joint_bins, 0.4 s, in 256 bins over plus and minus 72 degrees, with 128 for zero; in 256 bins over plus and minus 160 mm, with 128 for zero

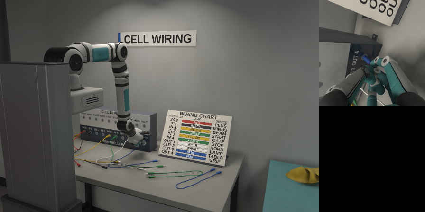R joints 0 77 99 0 -44 -144, 669 1 74, 75 0 -67, -54 59 -60, 16, tips 0 29 98, 7 -2 142, -7 -11 122, -3 6 141, -26 -8 109. Torso joints 953. Base. Camera -719 -783 643, 88 42 -20, 43 -90 1

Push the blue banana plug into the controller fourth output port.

128 128 131 128 125 128 26 128 128 128 128 128 128 128 128 128 128 128 128 128 128 128 128 128 128 128
